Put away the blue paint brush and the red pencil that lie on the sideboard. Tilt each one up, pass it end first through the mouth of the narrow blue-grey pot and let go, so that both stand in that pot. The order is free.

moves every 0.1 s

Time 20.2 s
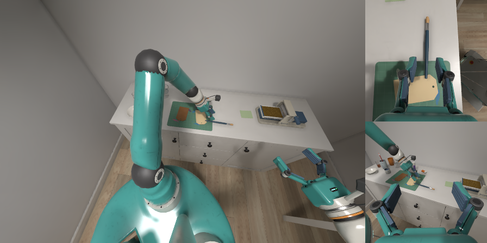C557 R584594282477514596597498524096e566535185 L545653362561578490481502402038e476552333

L502503499
L500500499499500500500
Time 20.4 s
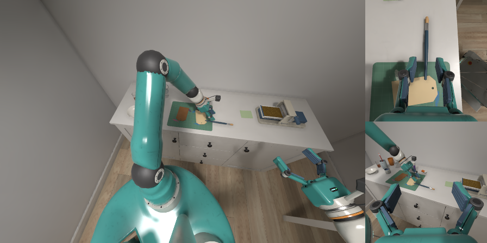C557 R584594282476514596597498524096e566535185 L545653362561578489482500402038e476553334

hold
hold
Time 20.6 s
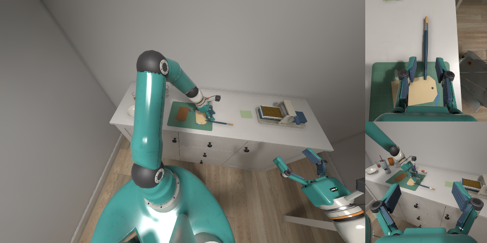C557 R584594282476514596597498524096e566535185 L545654362561578488482500402038e476554335

L506508499
L512518497
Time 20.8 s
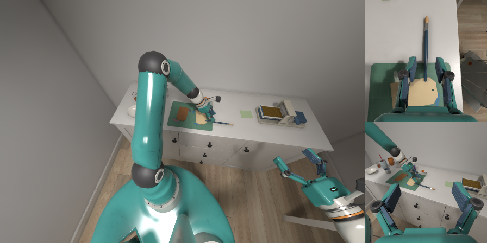C557 R584594282476514596597498524096e566535185 L547656362561578489482500402038e477554335

L516526496
L517526497
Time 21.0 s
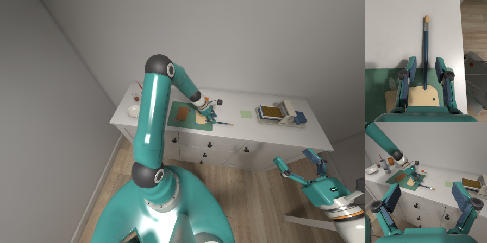C557 R584594282477514596597498524096e566535185 L550662361561578488481500402038e480558338

L513519497
L507511498
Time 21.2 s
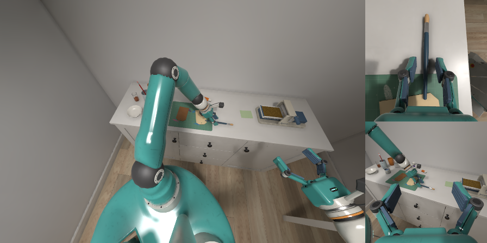C557 R584594282477514596597498524096e566535185 L553666360561578488481500402038e484562340

hold
L500500500
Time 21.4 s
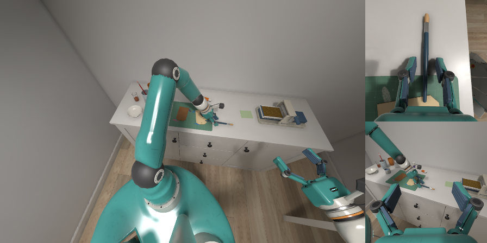C557 R584594282476514596597498524096e566535185 L553667360561578489482500402038e485563340

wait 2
L500499500500500500462
L500500500
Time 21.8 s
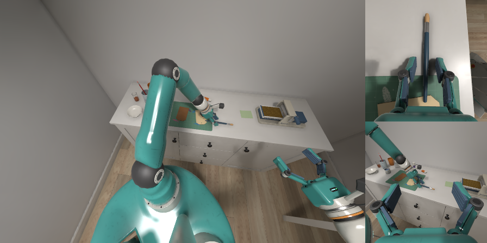C557 R584594282476514596597498524096e566535185 L553667360561578489482500402038e485563341

hold
L499499500
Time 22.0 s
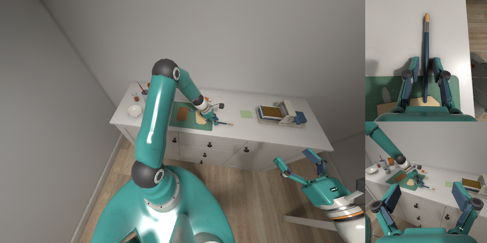C557 R584594282476514596597498524096e566535185 L553667360561578488482500402022e485563341

hold
hold
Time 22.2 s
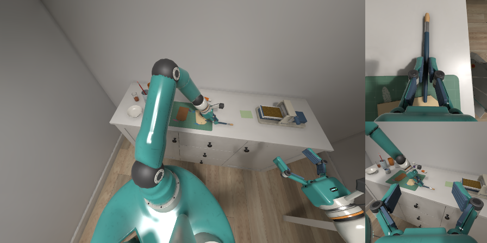C557 R584594282476514596597498524096e566535185 L553667361561578489482500402010e485563341

hold
L499496500
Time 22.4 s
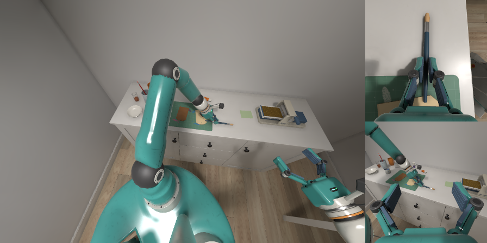C557 R584594282476514596597498524096e566535185 L553667361561578489482500402010e485563341

L498491500499501500500
L496481501496503501500
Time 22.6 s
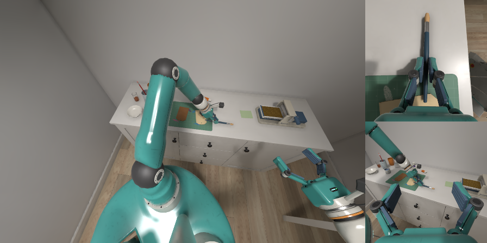C557 R584594282476514596597498524096e566535185 L553665360561578487480499402010e484562340

L492471502494505502500
L485463503491508505500
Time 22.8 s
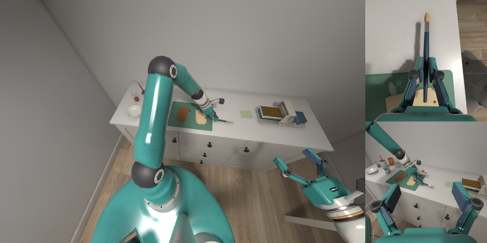C557 R584594282476514596597498524096e566535185 L552660361559579482478495403010e482560339

L479461502489510508500
L474463502489510511500
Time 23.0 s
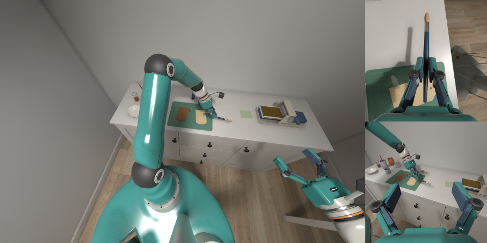C557 R584594282476514596597498524096e566535185 L546650362551580470470484406010e481557337

L472466502490510512500
L470469502492510514500
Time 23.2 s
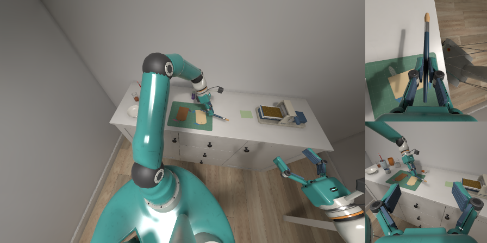C557 R584594282476514596597498524096e566535185 L540643362541582461465475410010e480556336

L469471502493509515500
L468474502495509515500
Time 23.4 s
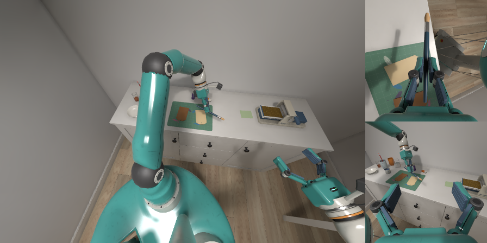C557 R584594282476514596597498524096e566535185 L533637363529584455463467413010e479556336

L466477502496509516500
L465480503497508516500
